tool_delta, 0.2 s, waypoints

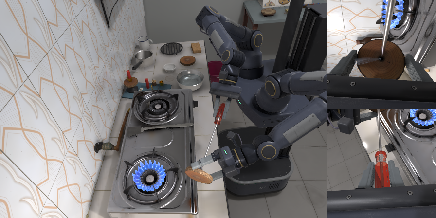R 147 658 633, -30 72 -63, -90 0 43, 25. L 49 705 416, -93 35 -13, 35 94 2, 92. Base. Camera 932, -8 69 72, 99 11 0

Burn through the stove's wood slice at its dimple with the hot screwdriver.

R506499507499499501475 L499500501500500500490 B501500500
